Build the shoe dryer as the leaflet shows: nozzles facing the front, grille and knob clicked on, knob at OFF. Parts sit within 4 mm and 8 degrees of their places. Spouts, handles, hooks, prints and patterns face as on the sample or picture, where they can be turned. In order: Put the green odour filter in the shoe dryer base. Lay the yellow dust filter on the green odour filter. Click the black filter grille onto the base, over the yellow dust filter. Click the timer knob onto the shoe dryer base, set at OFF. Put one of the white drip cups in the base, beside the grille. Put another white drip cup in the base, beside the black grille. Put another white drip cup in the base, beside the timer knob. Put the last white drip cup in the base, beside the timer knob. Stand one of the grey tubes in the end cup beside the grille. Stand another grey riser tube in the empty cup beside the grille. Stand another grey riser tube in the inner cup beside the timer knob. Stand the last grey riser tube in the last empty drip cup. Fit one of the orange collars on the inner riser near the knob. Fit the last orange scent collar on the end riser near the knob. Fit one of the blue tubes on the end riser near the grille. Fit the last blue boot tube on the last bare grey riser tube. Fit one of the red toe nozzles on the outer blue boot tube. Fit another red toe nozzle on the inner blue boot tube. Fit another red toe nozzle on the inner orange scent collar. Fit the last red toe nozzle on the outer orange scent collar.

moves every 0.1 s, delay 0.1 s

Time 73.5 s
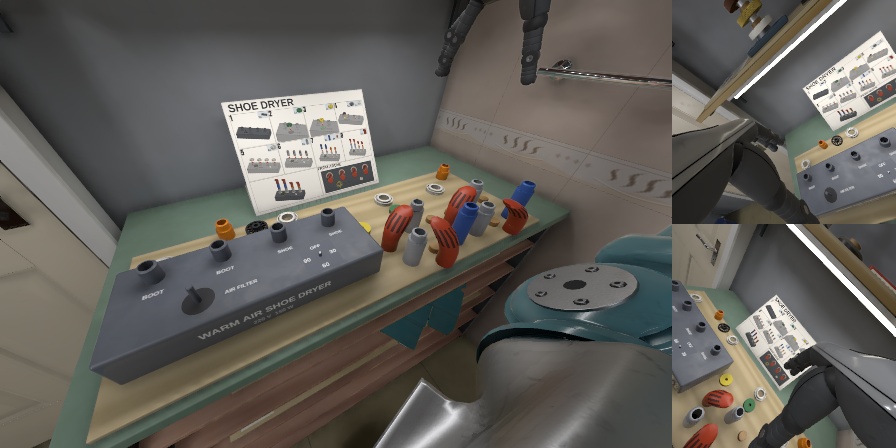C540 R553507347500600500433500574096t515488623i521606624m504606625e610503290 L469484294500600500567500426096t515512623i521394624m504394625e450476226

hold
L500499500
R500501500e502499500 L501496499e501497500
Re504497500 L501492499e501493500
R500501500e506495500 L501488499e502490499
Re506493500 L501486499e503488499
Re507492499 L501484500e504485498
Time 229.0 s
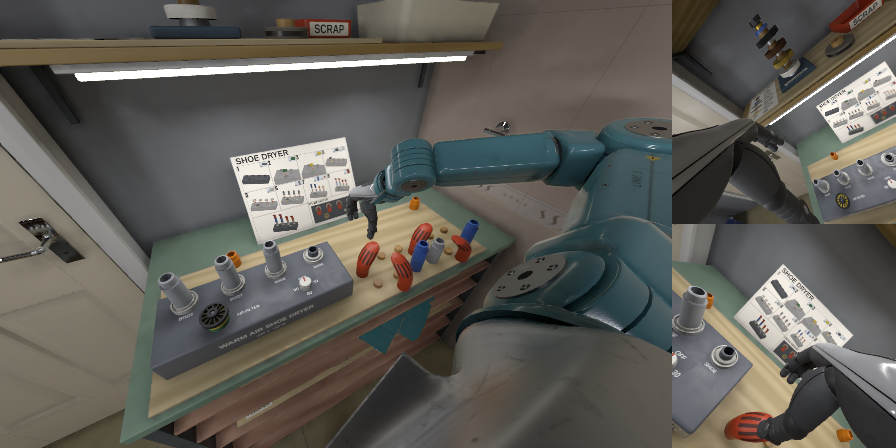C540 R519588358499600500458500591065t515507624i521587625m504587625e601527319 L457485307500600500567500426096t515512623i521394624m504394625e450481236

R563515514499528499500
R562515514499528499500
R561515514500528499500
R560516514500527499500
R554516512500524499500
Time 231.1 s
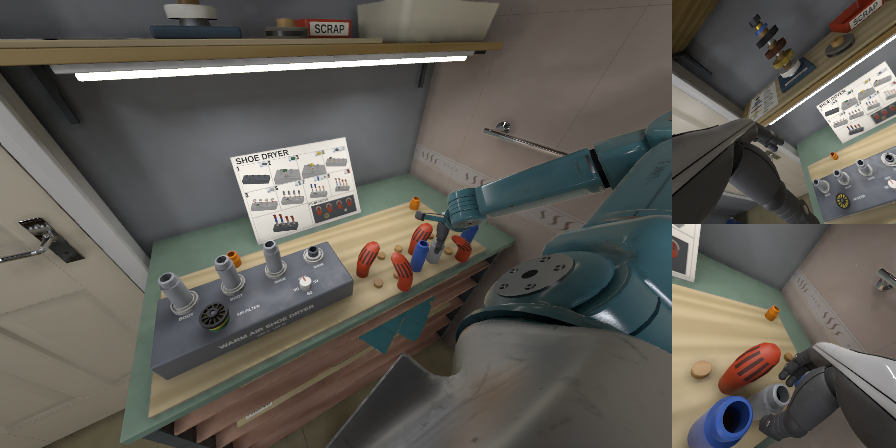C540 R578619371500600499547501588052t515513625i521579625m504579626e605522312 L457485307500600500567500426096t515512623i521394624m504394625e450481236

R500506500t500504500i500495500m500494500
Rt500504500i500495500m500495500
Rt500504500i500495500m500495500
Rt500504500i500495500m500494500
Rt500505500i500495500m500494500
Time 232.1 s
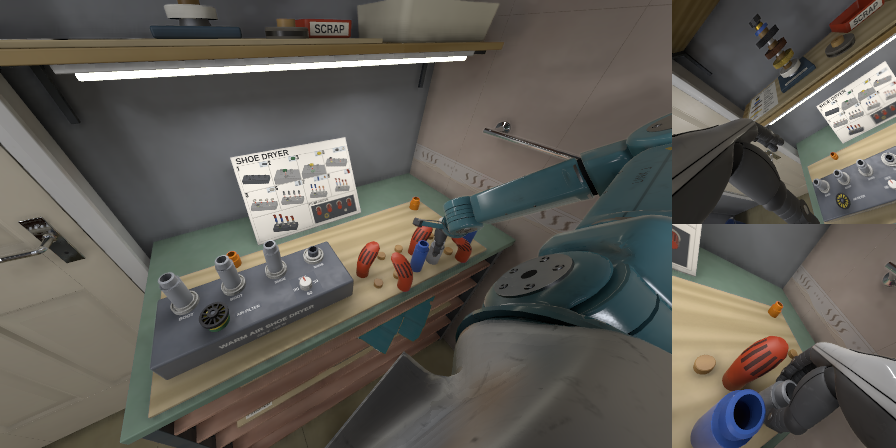C540 R578621371500600500547500588033t515519624i521569625m504566626e605523313 L457485307500600500567500426096t515512623i521394624m504394625e450481236

Rt500508499i500496500
Rt500509499i499495499m500497499
R500499500i499494499
R500491500t500510498i499493498m500495499
R500481500
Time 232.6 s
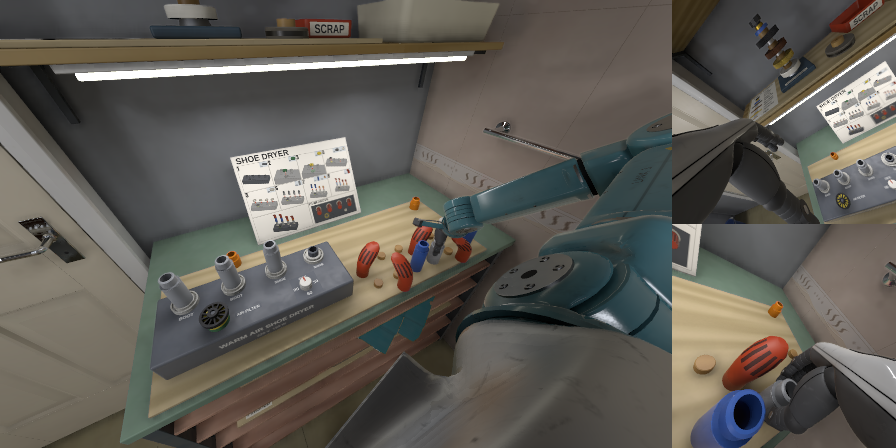C540 R578621371500600499547501588032t515522624i521569625m504568625e605522312 L457485307500600500567500426096t515512623i521394624m504394625e450481236

R500469500t501511498
R497460501
R487453504
R474454507500499500500t500512498i500493499
R458470512500497500500t500513498
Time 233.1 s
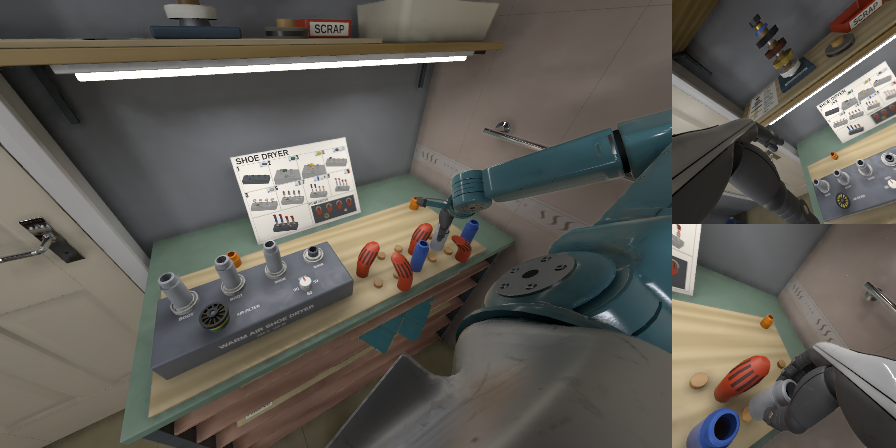C540 R576604372500600500547500588031t515521624i521568625m504567625e606513307 L457485307500600500567500426096t515512623i521394624m504394625e450481236

R447489516500497500500t501514497i500492498
R441503518500497500500i500491498m500495498
R440509518500497500500t501513497
R440511517500497501500
R440510516501497501500
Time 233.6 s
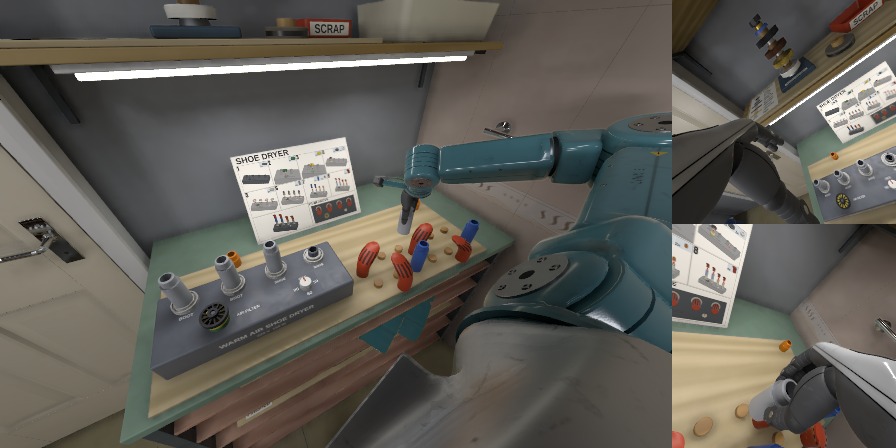C540 R548597380500600500542500591031t515522624i521568625m504567625e600532321 L457485307500600500567500426096t515512623i521394624m504394625e450481236

R439508510501497500500e452566526
R438505502500496500500
R439499489500495500500
R443494476500494500500
R450488466501492500500
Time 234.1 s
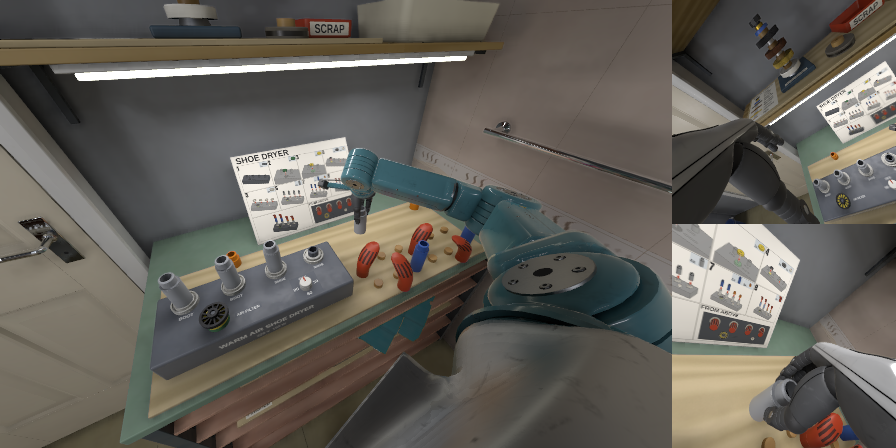C540 R516600382500600499536501593031t515522624i522568625m504567625e575564335 L457485307500600500567500426096t515512623i521394624m504394625e450481236

R456484460501490500500e468504508
R460480460500484500500e475495509
R463478465500477500500e481490508
R472480476499474500500e493484507
R482483486499475500500e504482505
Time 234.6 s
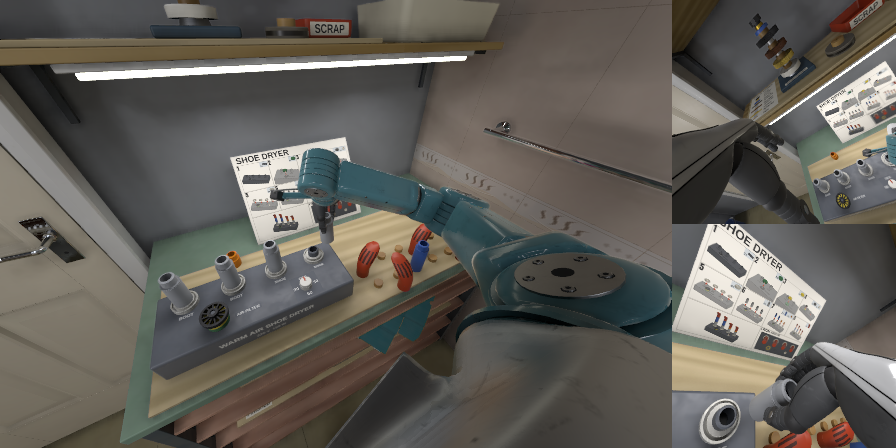C540 R492591363500600501511499599031t515522624i522568625m504567625e559565339 L457485307500600500567500426096t515512623i521394624m504394625e450481236

R489488492499479501500
R492491495499483501500
R493494496500487500500
R495497498500491500500
R498499499
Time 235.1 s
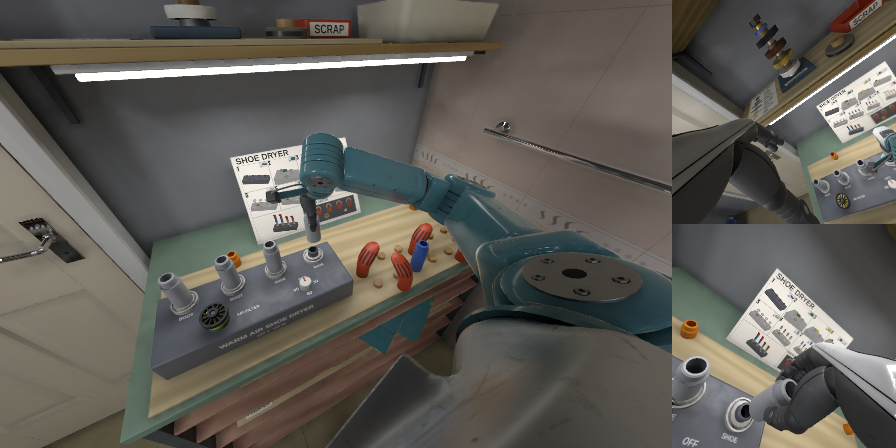C540 R485585358500600500473500596031t515522624i522568625m504567625e561560341 L457485307500600500567500426096t515512623i521394624m504394625e449481236

R500500500
hold
hold
R500507500499499501500t501517496i499489497m501494498
R501514500499499502500t502526493i499483495m501491497
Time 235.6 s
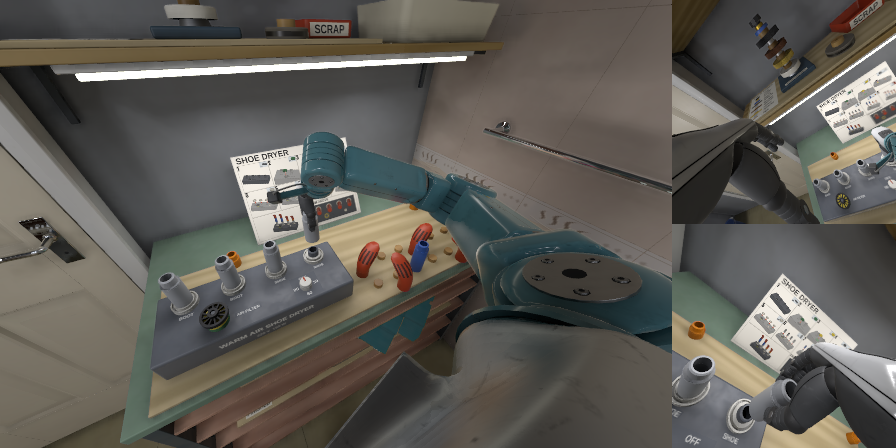C540 R484585358500600500471500596031t515522624i522568625m504567625e561560341 L457485307500600500567500426096t515512623i521394624m504394625e450481236

R501518500499500503500t502530491i499481494m501490497
R501518500t502531490i499480493m501488496
R501515500499500501500
R500511500
R500507500
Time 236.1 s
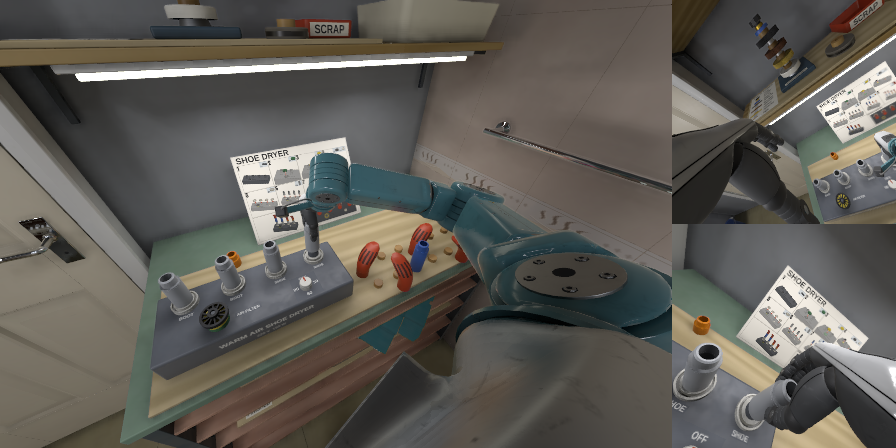C540 R485594358497600498471501596029t514523624i522567625m504567626e565563339 L457485307500600500567500426096t515512623i521394624m504394625e450481236

R500507500
R500508500
R500509500
R500511500
R500514500
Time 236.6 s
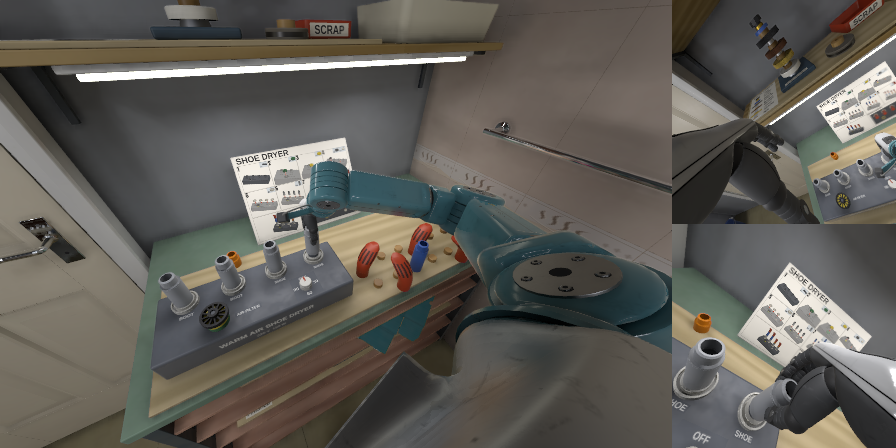C540 R484597358496600498471500596029t514523624i522567625m504567625e565564338 L457485307500600500567500426096t515512623i521394624m504394625e449481236

R501516499
R501518499t504530490
R501517499
R501514499
hold
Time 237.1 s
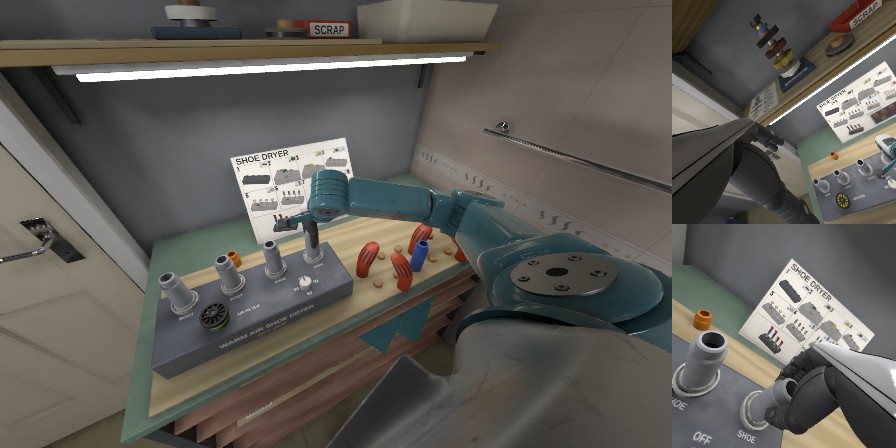C540 R484600358496600499471500596029t514522624i522567625m504566625e566566338 L457485307500600500567500426096t515512623i521394624m504394625e449481236

hold
R501504499t502524494i498486496m500492497
R501499499t501508499i499495499m500497499
R500498499t500499500i501500500m500501500
Rt500499500i501501500
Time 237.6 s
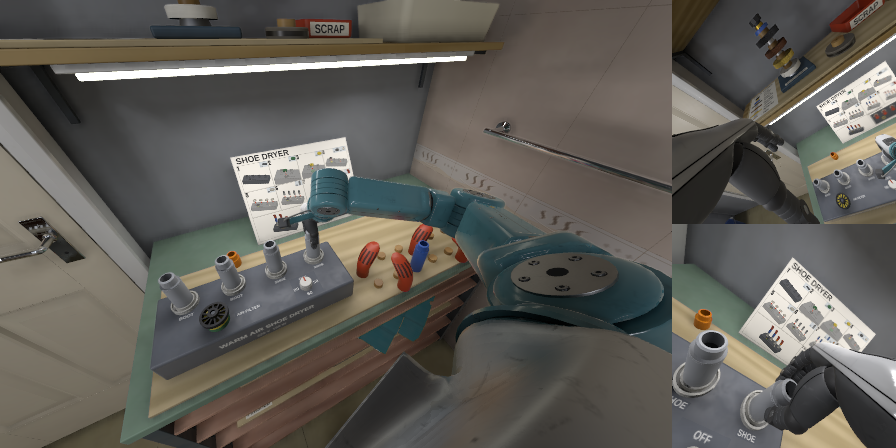C540 R485600358497600498471501596031t515522624i522568625m504567625e566565337 L457485307500600500567500426096t515512623i521394624m504394625e450481236

Rt500498500i500501500m500502500
R500498499t500498500i499501500m500502500
R500492499t500495500i499505500m500507500
R500484500t500491499i499512499m500512499
R500474500t500487500i499517499m500517499e495487506
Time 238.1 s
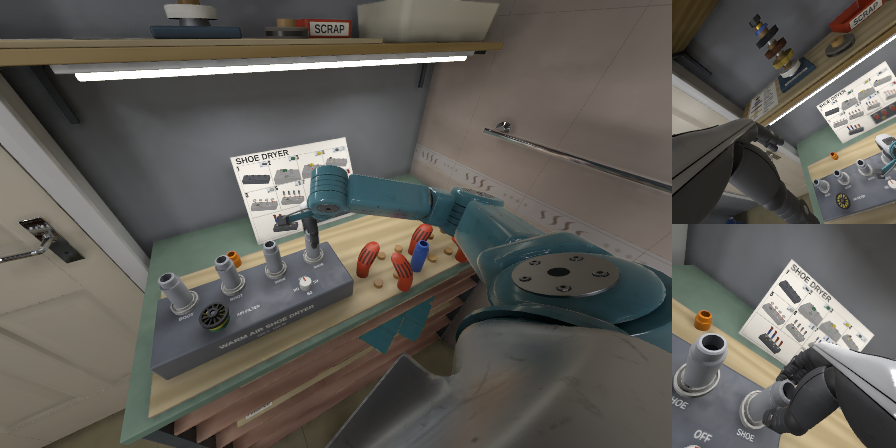C540 R485597358497600498471501596040t515518624i522572626m504573626e566565338 L457485307500600500567500426096t515512623i521394624m504394625e450481236

R497465501t501490500i499513500m500512500
R487460502500499500500i500506500
R475462503500497500500
R461478505501495499500
R451497507501494499500
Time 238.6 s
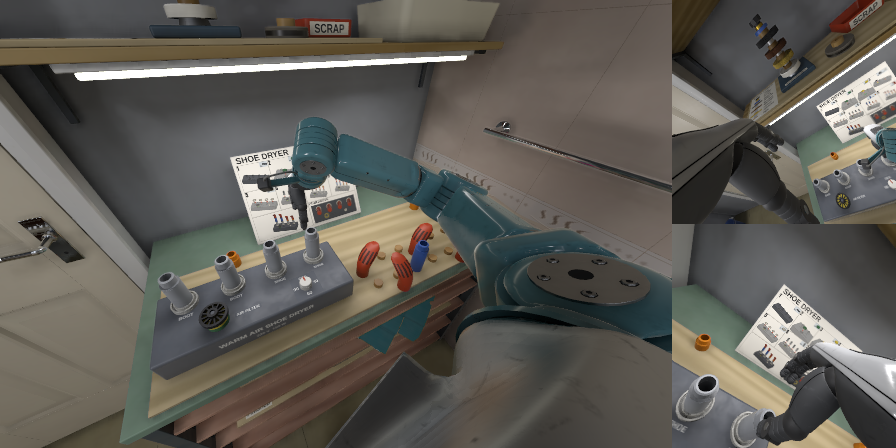C540 R477579359496600498468501595065t515506624i521587625m504587625e557559342 L457484307500600500567500426096t515512623i521394624m504394625e450481236

R448510507501494499500
R449516507501494500500
R449518506501494500500
R449519507501494500500
R449520507501494500500
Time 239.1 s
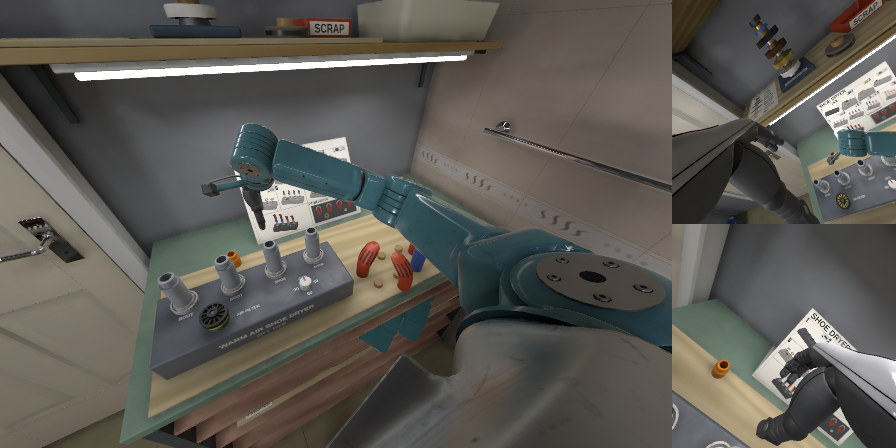C540 R449585362499600498457501590065t515506624i521586625m504587625e532560341 L457485307500600500567500426096t515512623i521394624m504394625e450481236

R450521507501494500500
R453526506501495500500
R459533506501495501500e467502484
R469541505501496501500
R479543504
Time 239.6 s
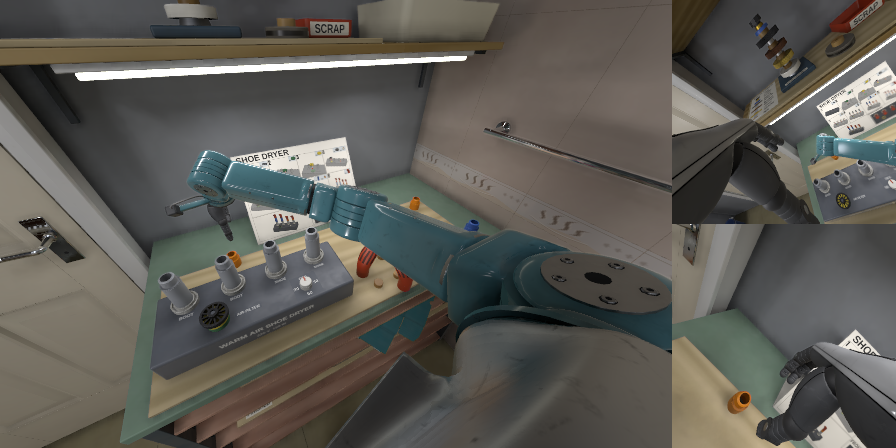C540 R425599365500600499448501586065t515506624i521586625m504587625e511561333 L457485307500600500567500426096t515512623i521394624m504394625e450481236

R488541502501499501500
R495535501
R499526500
R501517500
hold
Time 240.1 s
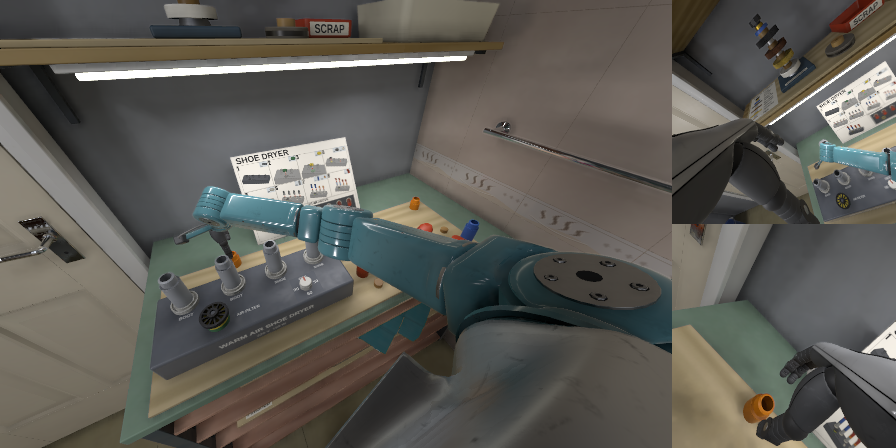C540 R420616366500600500447500585065t515506624i521586625m504587625e505567327 L457485307500600500567500426096t515512623i521394624m504394625e450481236

R500503500
hold
R500500500
R500501500t500504500i500496500m500497500
R500508500t500507500i500494500m500495500
R500516500i500494500m500495500
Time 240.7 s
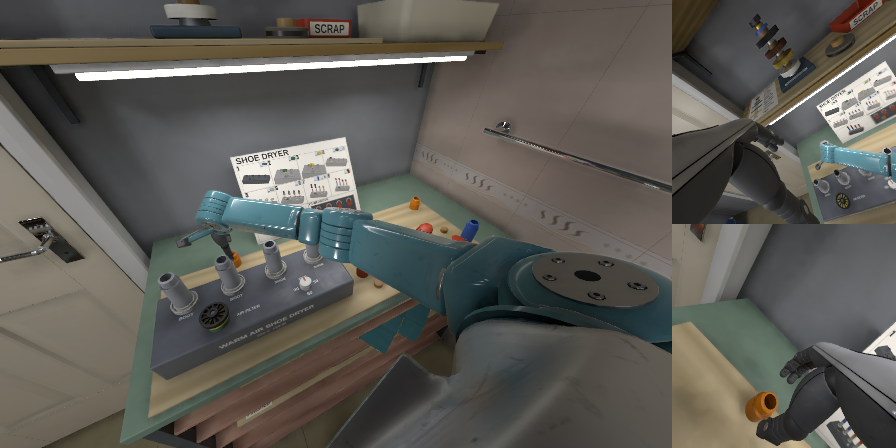C540 R421618366500600500447500585065t515507624i521586625m504586626e505568327 L457485307500600500567500426096t515512623i521394624m504394625e450481236

R500522500t500505500i500494500m500495500
R500524500t500504500i500495500m500495500
R500519500t500504500i500495500m500495500
R500512500t500504500i500495500m500495500
R500506500t500504500i500496500m500494500
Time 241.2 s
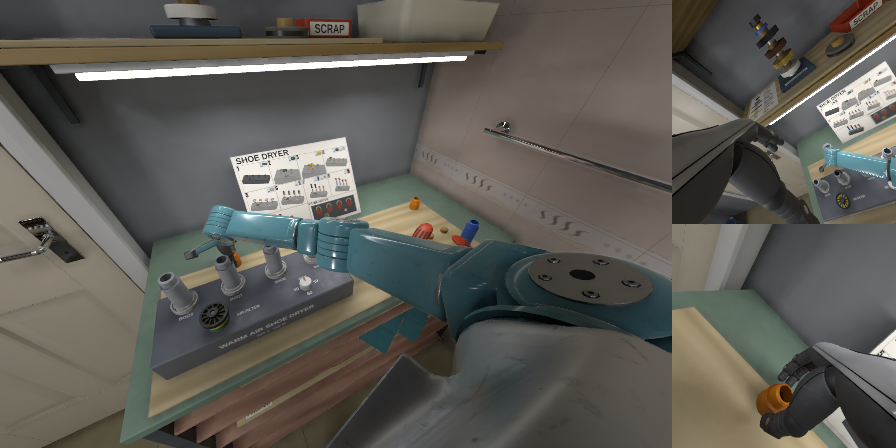C540 R421628366500600500447500585048t516515624i521577625m504578626e503571324 L457485307500600500567500426096t515512623i521394624m504394625e450481236

R500502500t500504500i500496500m500495500
Rt499504500i500496500m500494500
Rt499504500i500496500m500494500
Rt500504500i500496500m500494500
Rt500504500i500496500m500494500
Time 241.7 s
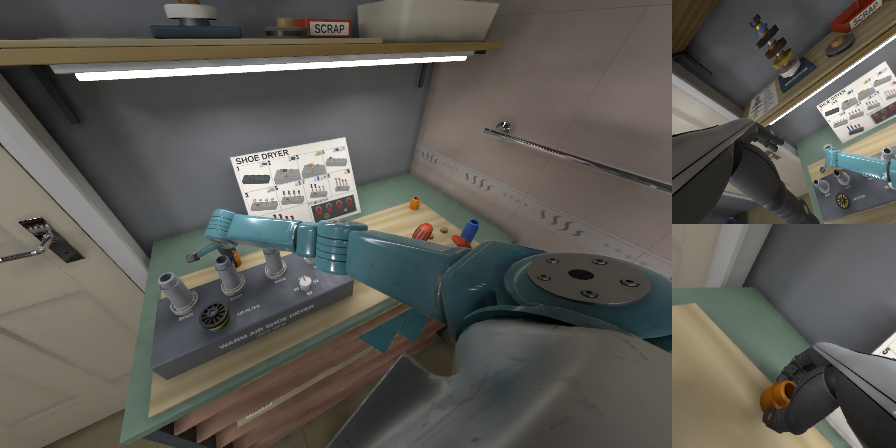C540 R420630366500600500447500585035t515520624i521571625m504570626e503572323 L457485307500600500567500426096t515512623i521394624m504394625e450481236

Rt500499500i500496500m500500499
Rt500504499i500499500m500498499
Rt501510498i500497499m500497498
Rt501514498i499496499m500496499
R500499500t501510499
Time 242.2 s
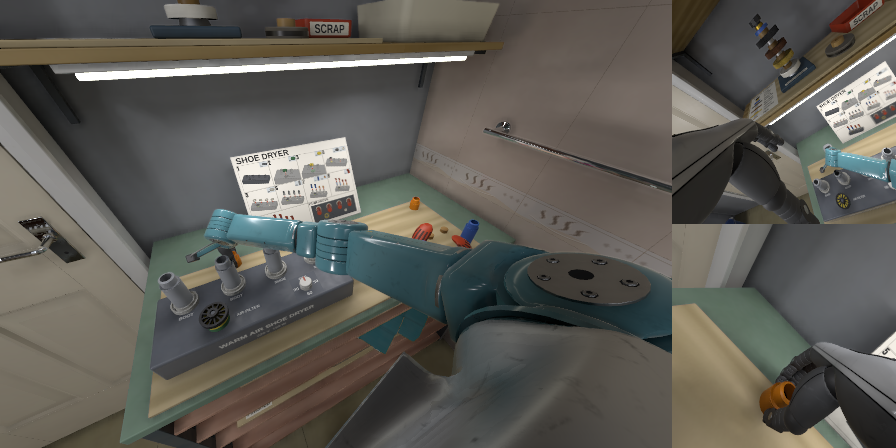C540 R420630366500600500447500585032t515521624i521568625m504568625e503572323 L457485307500600500567500426096t515512623i521394624m504394625e450481236

R500491500m500495499
R500481500i500494499
R502470499500499500500t500509498e507488512
R505461497500497499500
R514453493500491500500
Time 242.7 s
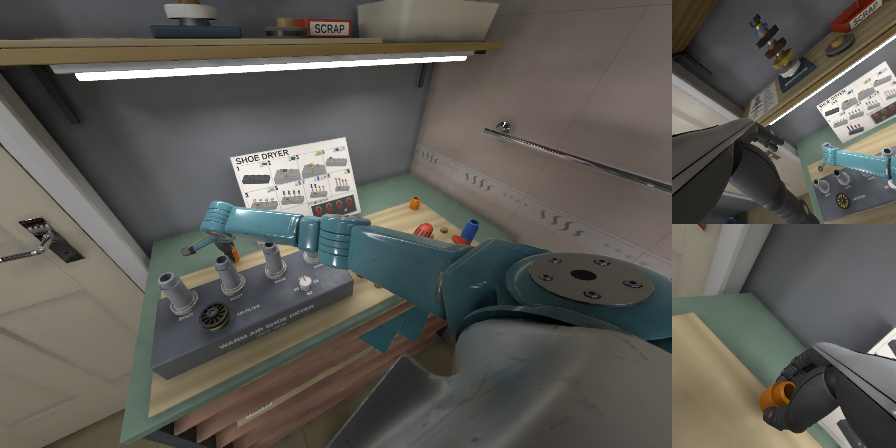C540 R421620366500600500446500584031t515522625i521568625m504568626e506568328 L457485307500600500567500426096t515512623i521394624m504394625e450481236

R524451488500485500500t500512497i500494498
R535453483499479500500t500513497i500493498m500495498
R542458478499474499500t500514497m500494498
R545461476500472499500e553487519
R544463477499472500500
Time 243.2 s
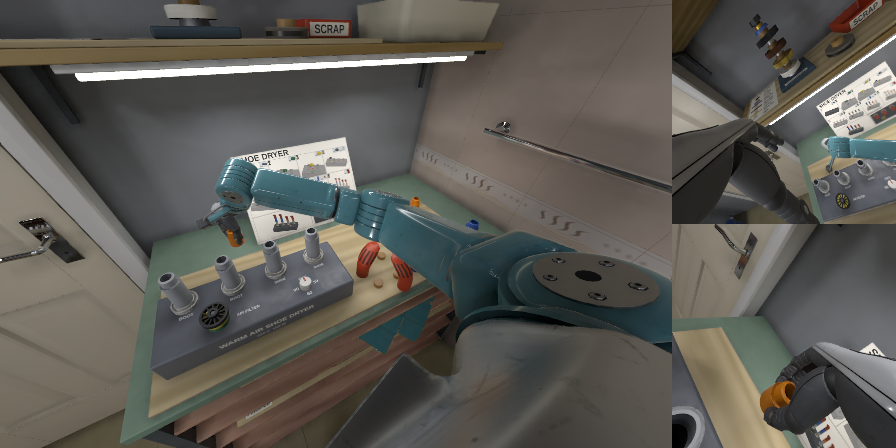C540 R437596357500600500420500561031t515522624i522568625m504568626e531563340 L457485307500600500567500426096t515512623i521394624m504394625e449481236

R540466479499474500500
R536470481499477499500
R529475484499481499500
R523480488499485500500
R517486491499489500500
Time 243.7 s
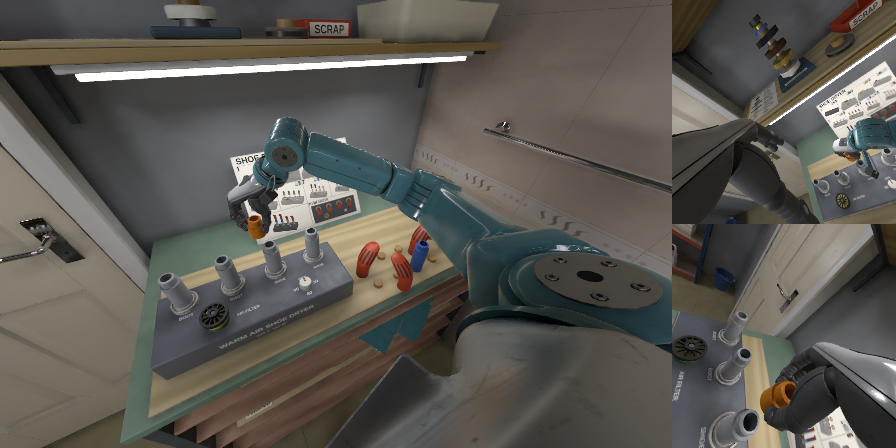C540 R455581348500600501403500526031t515522624i522568625m504568626e546558343 L457485307500600500567500426096t515512623i521394624m504394625e449481236

R511491494499493499500t501511498i499494498m501495498
R505495497t501509499i499496499m501496499
R501498499500499500500
hold
hold
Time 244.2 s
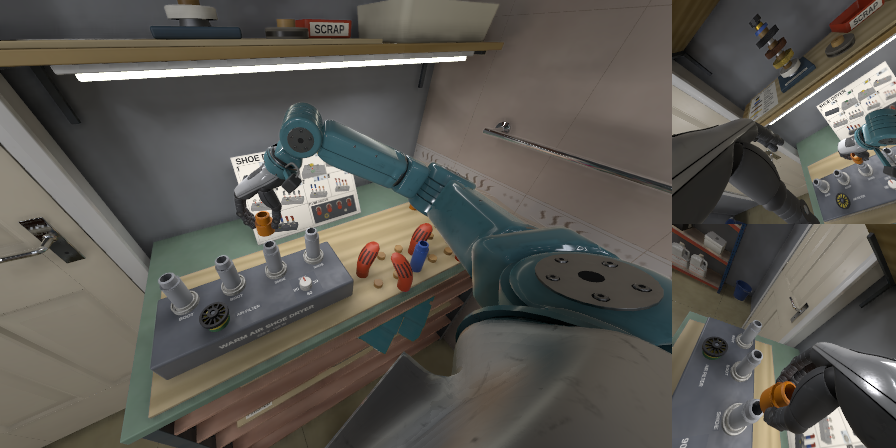C540 R461576345500600500401500514032t515522624i521568625m504568626e551556343 L457485307500600500567500426096t515512623i521394624m504394625e449481236

R500507500t501512497i500494498m500495498
R500514500t502519495i500490497m500492497
R500518500t502521495i500488497m500491497
R500518500t502521495i499487497
R500515500
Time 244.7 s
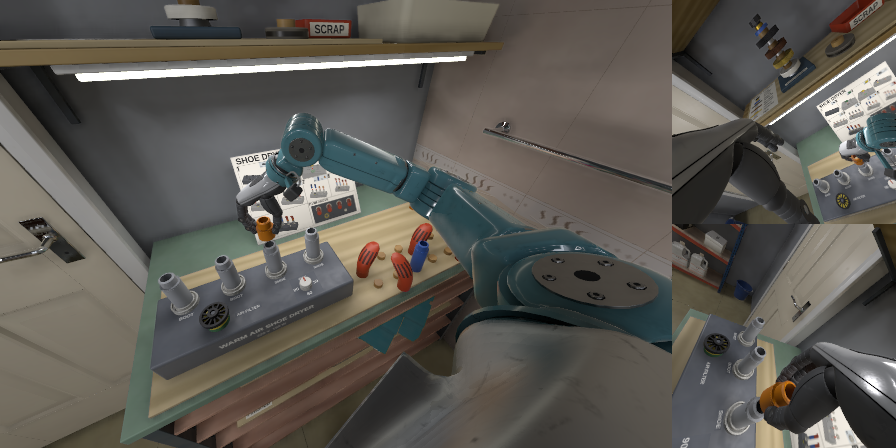C540 R461581345500600500401500514030t515523624i521568625m504568626e552558342 L457485307500600500567500426096t515512623i521394624m504394625e449481236

R499511500
R500508500
R500507500
R500507500
R500508499
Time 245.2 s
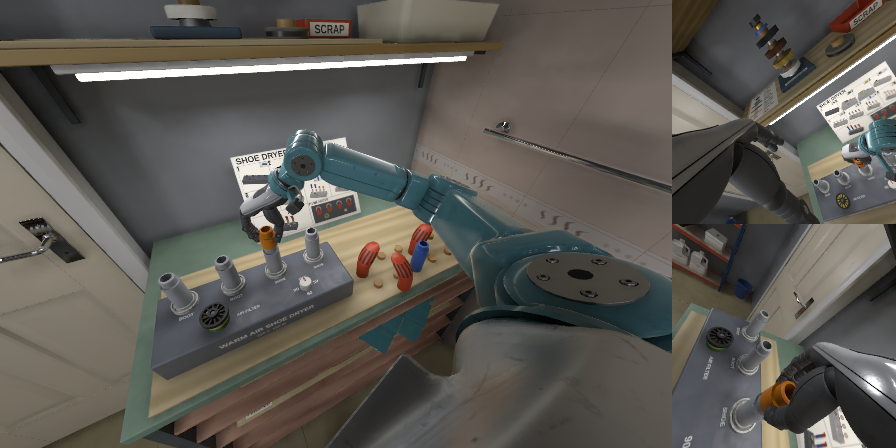C540 R461587345500600500401500514030t515522624i521567625m504568626e553561342 L457485307500600500567500426096t515512623i521394624m504394625e449481236

R500509499
R500512500t502524493i500486496m501490497
R500514500t502528492i500484495
R500516500t503530490i499483494m501489496
R501518500m500489496
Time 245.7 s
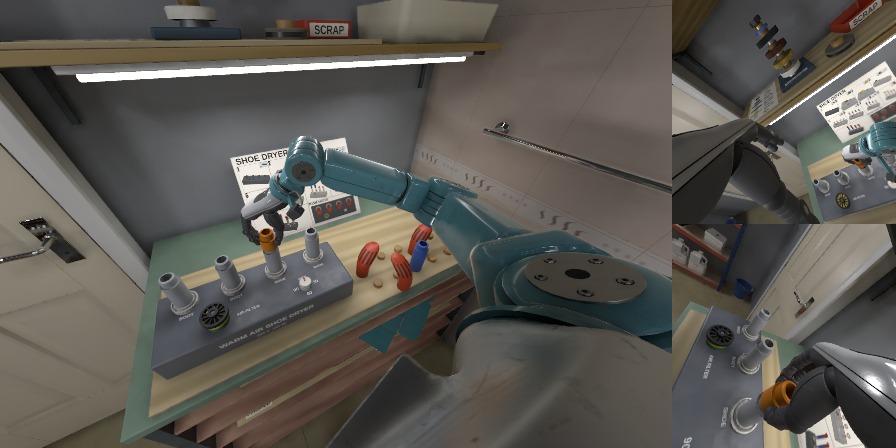C540 R460589345499600501401499514030t515522624i522566625m504567625e553562342 L457485307500600500567500426096t515512623i521394624m504394625e449481236

R501519500
R501519500
R501517500
hold
hold
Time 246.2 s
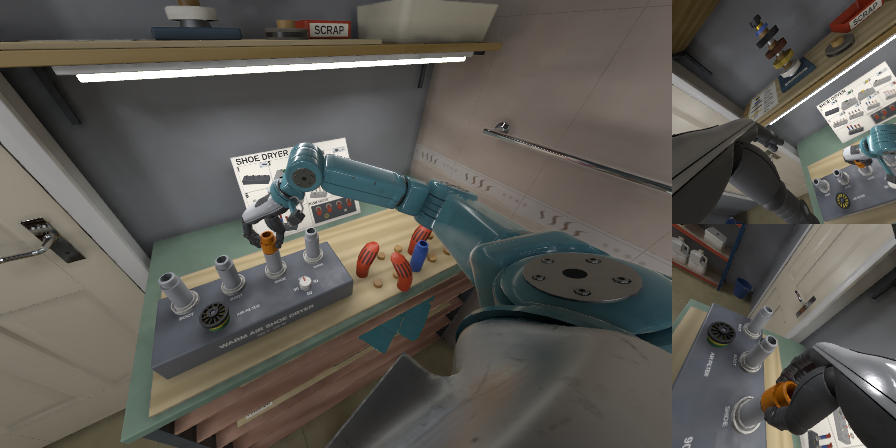C540 R460592345499600501401499514029t515522624i521566624m504567625e554563341 L457485307500600500567500426096t515512623i521394624m504394625e449481236

hold
R501505500t501516497i500491498m500494499
R501499500t500499500i500499500m500499500
R501498500i500501500m500501500
Rt500499500i500501500
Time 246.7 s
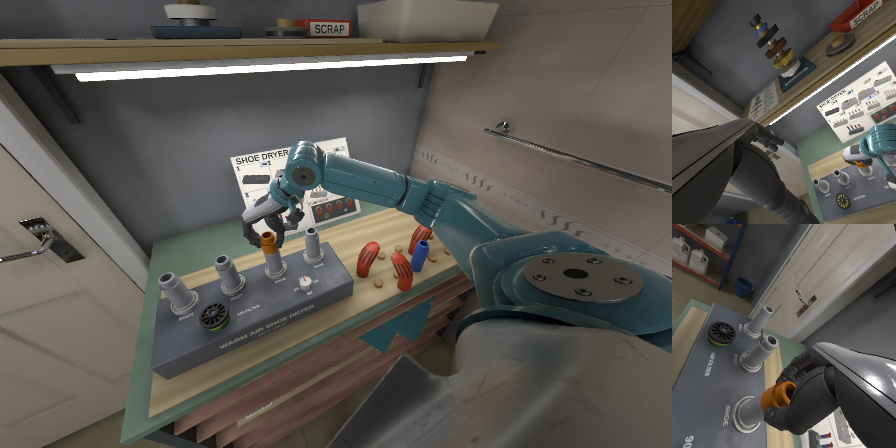C540 R460591345500600500401500514033t514520624i521568625m503568625e554563341 L457485307500600500567500426096t515512623i521394624m504394625e450481236

Rt500499500i500502500m500502500
R500498500t500498500i500502500m500502500
R500495500t500493500i500509500m500510499
R500490500t501488500i500516500m501516499
R500484500t501488500i500515500m501515500
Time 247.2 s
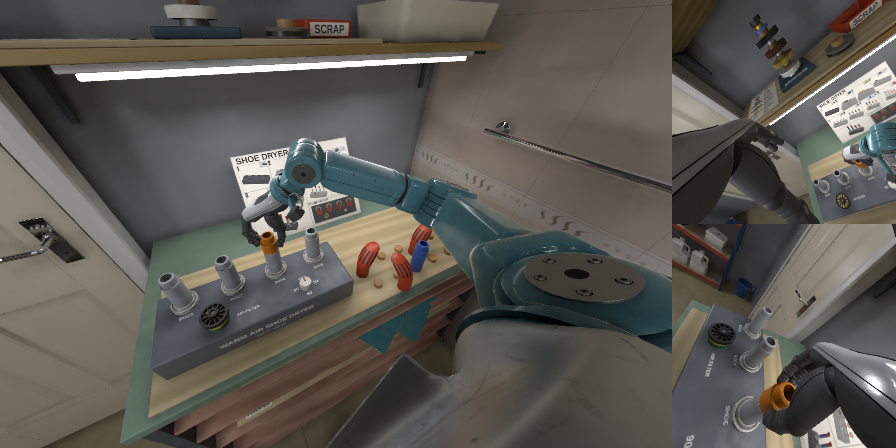C540 R461590345500600500401500514043t514516624i521574625m503575625e554562341 L457485307500600500567500426096t515512623i521394624m504394625e450481236

R500480500
R500480500e497489504
R500483500t500499500
R500490500
hold
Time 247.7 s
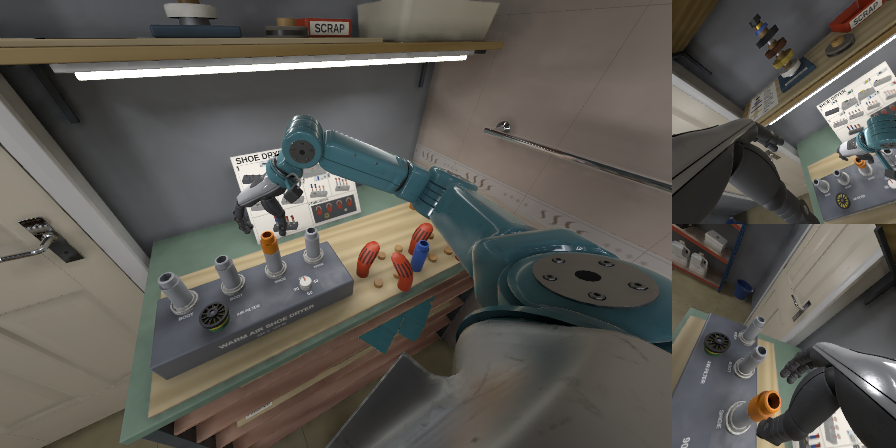C540 R461580345500600500401500514065t515506624i521587625m504587625e552557343 L457484307500600500567500426096t515512623i521394624m504394625e450481236

hold
hold
R500499500 L500498500
R500493500e499497498 L500492499e501492499
R501484500e498492496 L501485499e501484497
R501477499e497486495 L501478499e505479498
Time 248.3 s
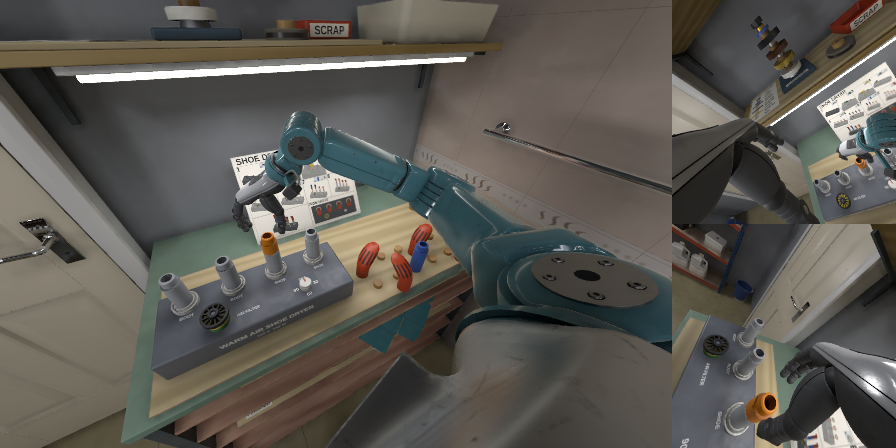C540 R460579345500600500401500514065t515507624i521587625m504587625e551559342 L457484307500600500567500426096t515512623i521394624m504394625e450481236

R500474499e496483495 L501474499e513480500
R500474500e497481496 L501474500e516481501
R500477500e498481496 L500476501e514482501
R500479500e498482496 L500479501e507481500
R499479500e499482496 L500479501e505480499
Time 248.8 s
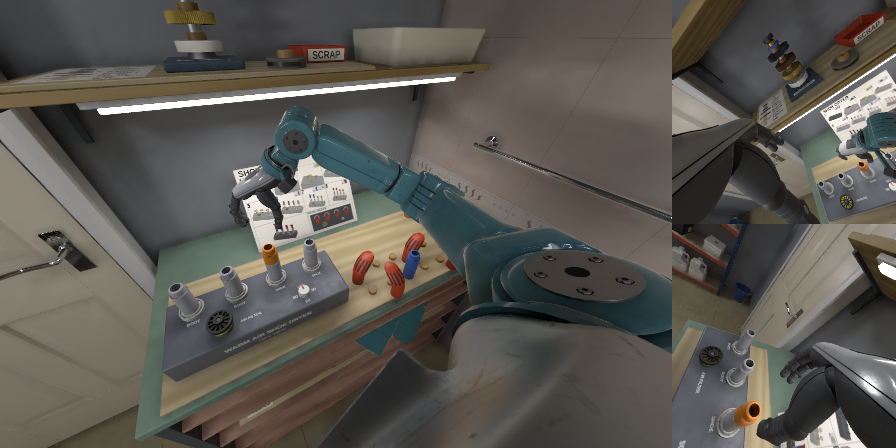C540 R458578347500600500401500514065t515507624i521587625m504587625e547561343 L455483309500600500567500426096t515512623i521394624m504394625e454483238

R499479500e498481496 L499478501e507480500
R500478501e498481496 L499478501e508480500
R500480501e498482496 L499480501e504480500
R500485500e499485496 L500484501e493479497
R499491500e499491496 L499490501e488483497
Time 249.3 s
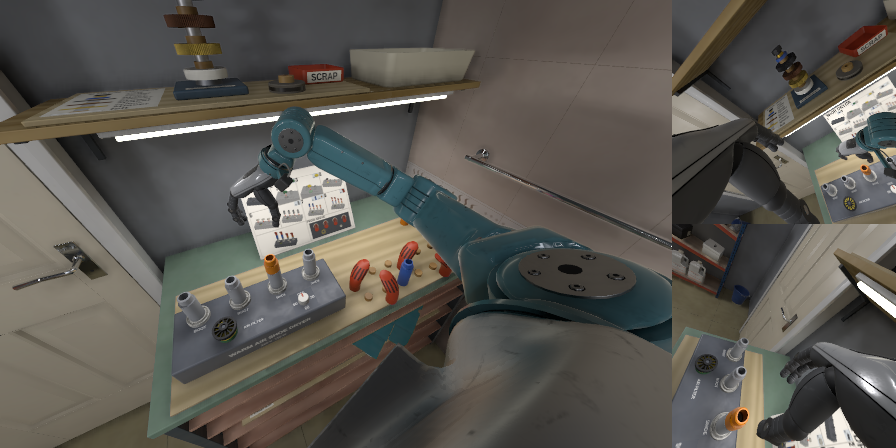C540 R456579349500600500401500514065t515507624i521587625m504587625e544563343 L453484311500600500567500426096t515512623i521394624m504394625e456484240

R499497500e499498498
hold
hold
hold
hold
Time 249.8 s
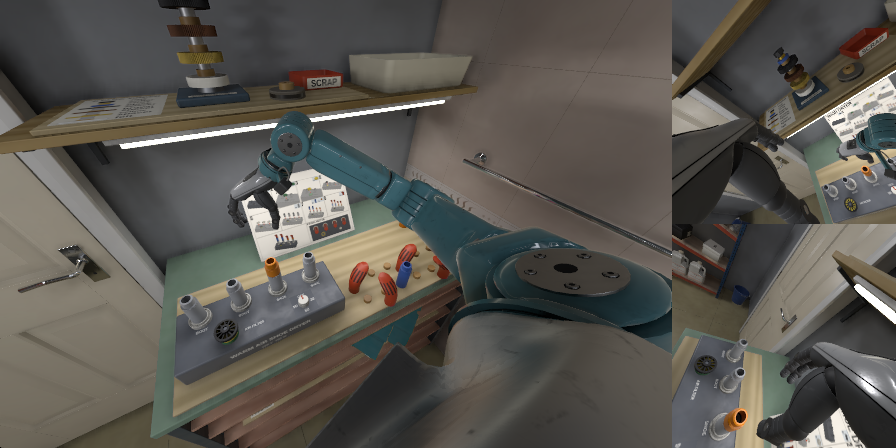C540 R456580350500600500401500514065t515507624i521587625m504587625e544564342 L452485312500600500567500426096t515512623i521394624m504394625e453483240

B499497503
B497488512
B493474525
B490460538
B488450547
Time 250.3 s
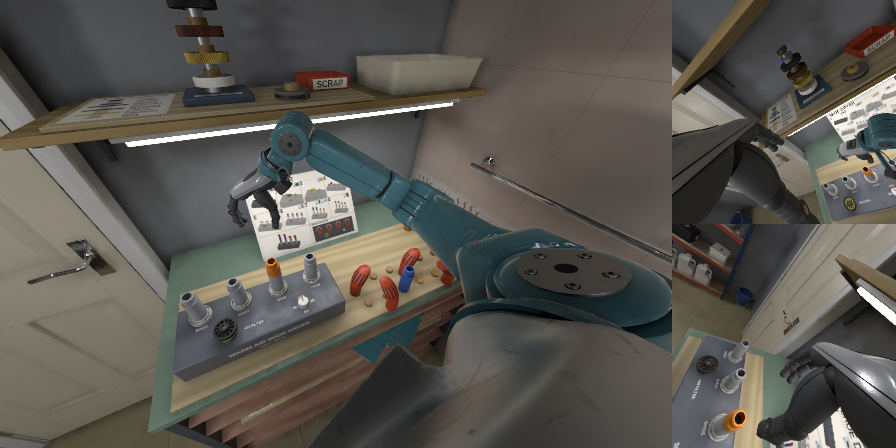C540 R456580350500600500401500514065t515507624i521587625m504587625e544564341 L452485312500600500567500426096t515512623i521394624m504394625e452483240

B487445552
L500501501 B486445553
B487449550
B490457542
B493469531
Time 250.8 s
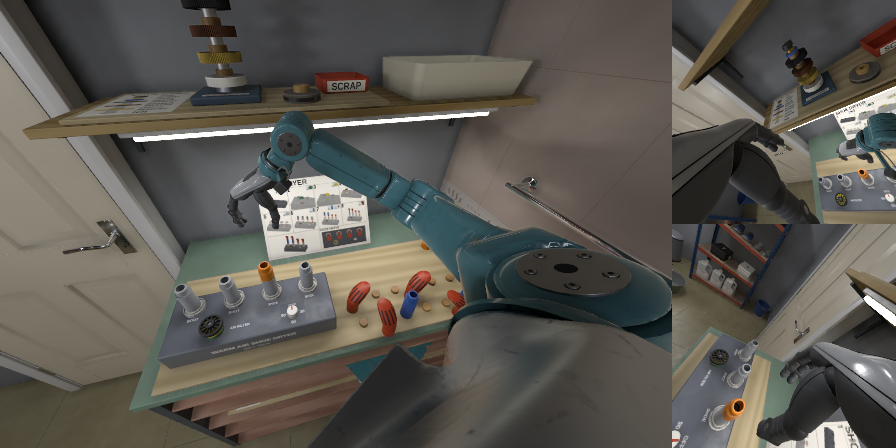C540 R456580350500600500401500514065t515507624i521587625m504587625e543564340 L453485312500600500567500426096t515512623i521394624m504394625e450483240

B496483517
R497500499
hold
hold
hold
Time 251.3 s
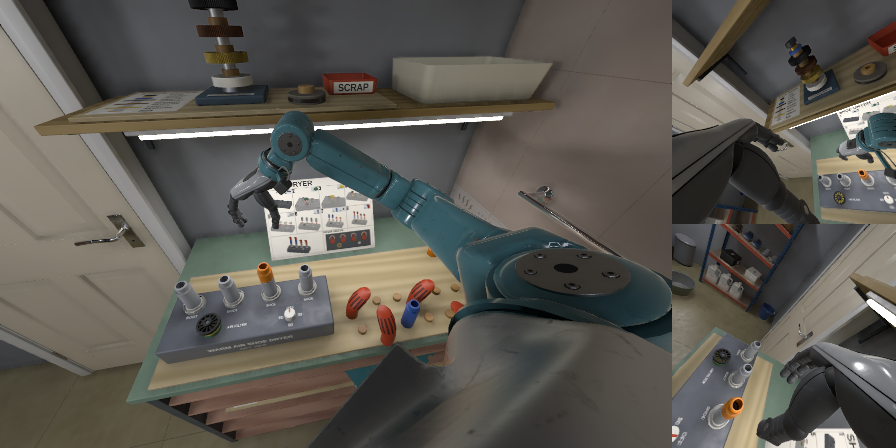C540 R456580350500600500401500514065t515507624i521587625m504587625e544564343 L453485312500600500567500426096t515512623i521394624m504394625e453483240

hold
hold
hold
R507504503500503500500
R518508507500507500500
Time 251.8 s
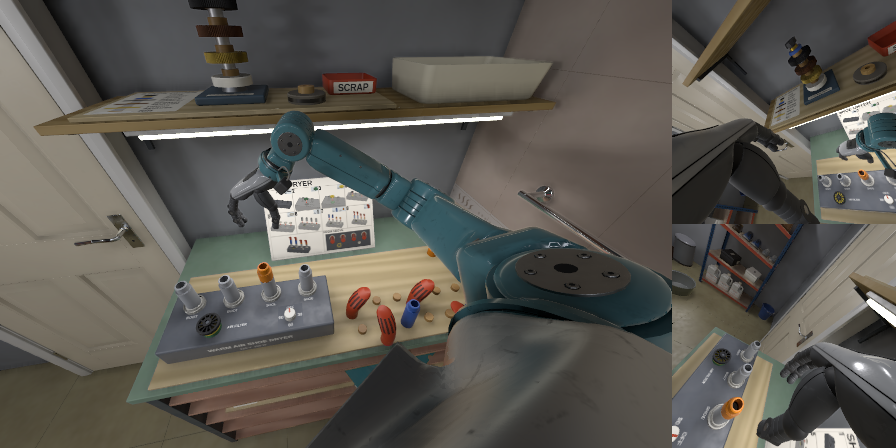C540 R456580350500600500401500515065t515507624i521587625m504587625e544564342 L453485312500600500567500426096t515512623i521394624m504394625e453483240

R529513511500512500500
R538518514500516500500
R546522517500520500500
R552525520500523500500
R556526522500524500500
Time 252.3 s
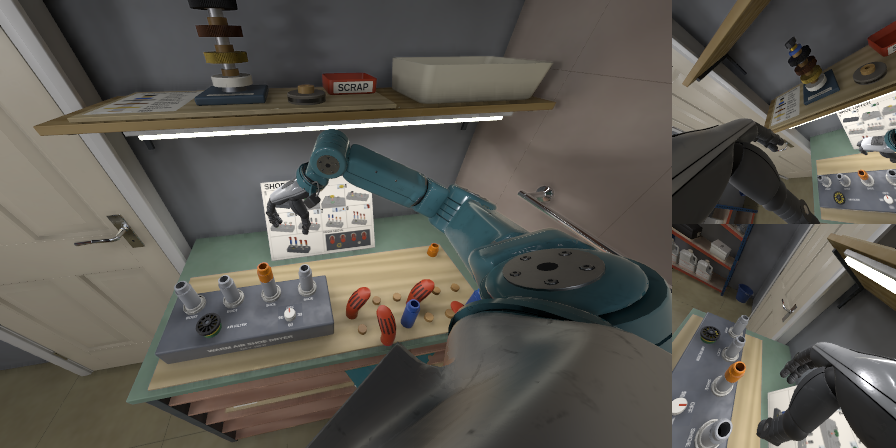C540 R475589357500600500409500542065t515507624i521587625m504587625e562566339 L453485312500600500567500426096t515512623i521394624m504394625e453483240

R557527522500524500500
R557527521500524499500
R556527521500524499500
R556527522500524500500
R556526522500524500500
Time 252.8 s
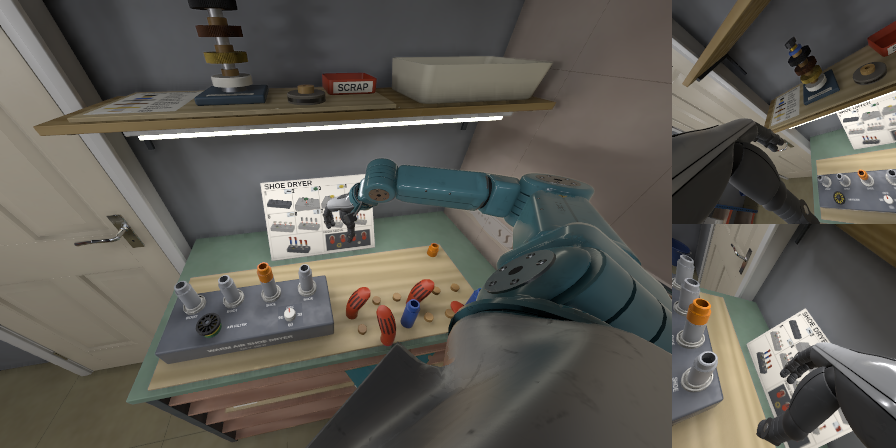C540 R506604369500600500437500578065t515507624i521587625m504587625e590553330 L453485312500600500567500426096t515512623i521394624m504394625e453483240

R556526521500524500500
R556527521499524500500
R557527522500524500500
R557527522500525500500
R557526522500525500500
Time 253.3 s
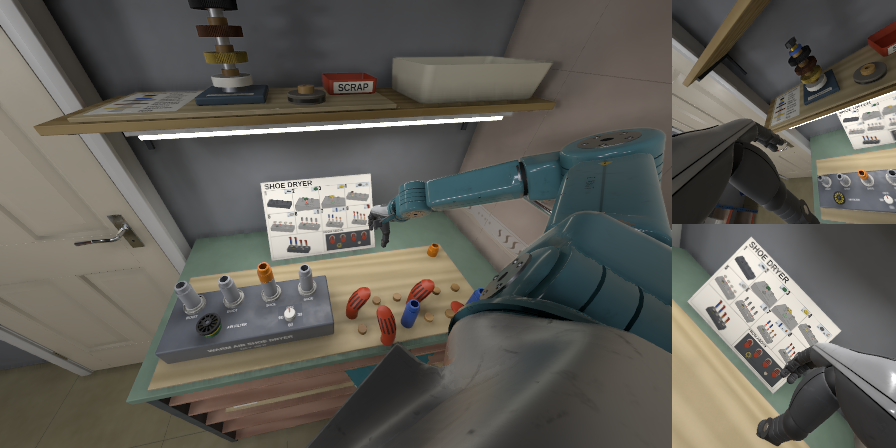C540 R540620382499600500481500598065t515507624i521587625m504587625e598534324 L453485312500600500567500426096t515512623i521394624m504394625e453483240

R556527522500524499500
R556527522500524499500
R556527521500524500500
R556527521500524500500
R555526521500524499500
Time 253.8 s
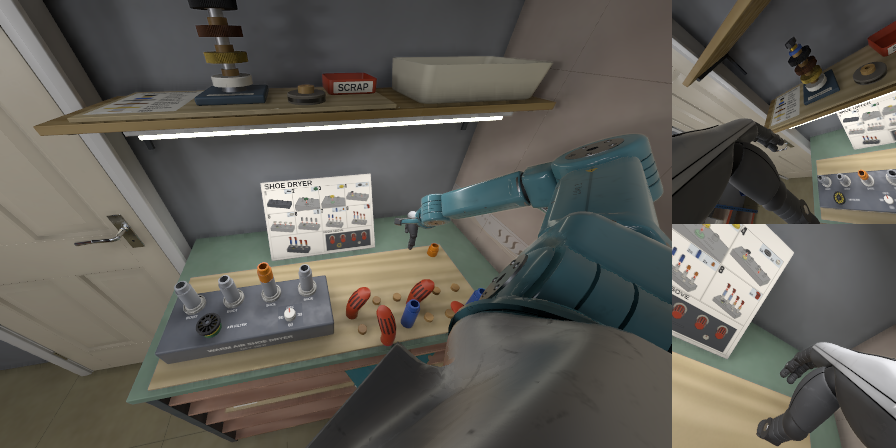C540 R567633393499600500522501598065t515507624i521587625m504587625e598537324 L453485312500600500567500426096t515512623i521394624m504394625e453483240

R551524519500522499500
R545522517500520499500
R537518515501517499500
R529514512501513500500
R520510508500509500500
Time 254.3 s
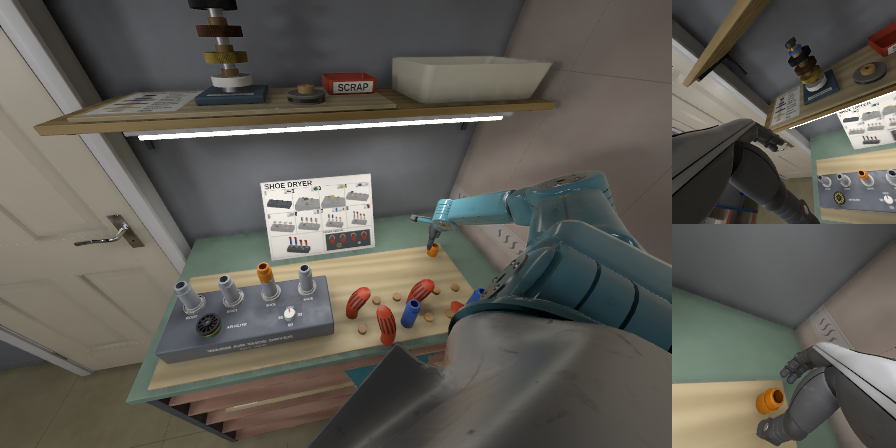C540 R592644402500600500556500583065t515507624i521587625m504587625e595551325 L453485312500600500567500426096t515512623i521394624m504394625e453483240

R513507506500506499500
R506503504
R502501501
hold
hold
R499508500t500504500i500496500m500497500
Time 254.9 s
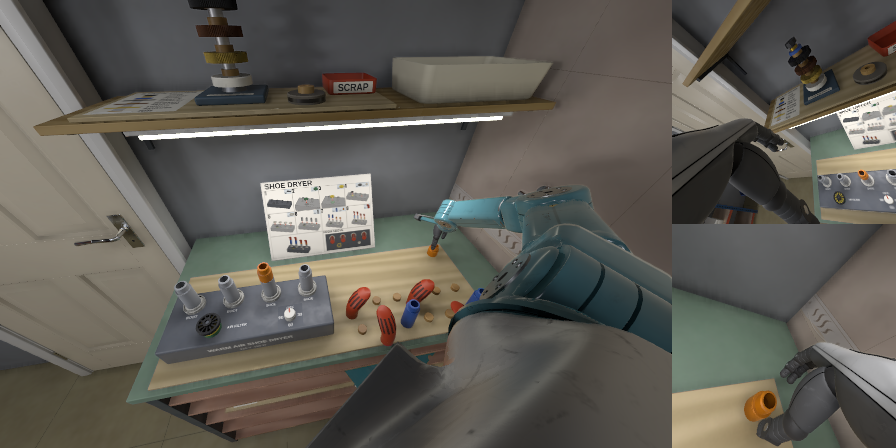C540 R597647404500600500562500579065t515507624i521587625m504587625e593557326 L453485312500600500567500426096t515512623i521394624m504394625e453483240

R499517501t500506500i500494500m500495500
R499523501
R499523501t500505500i500494500m500495500
R499519500t500505500i500495500m500495500
R500512500i500495500m500495500
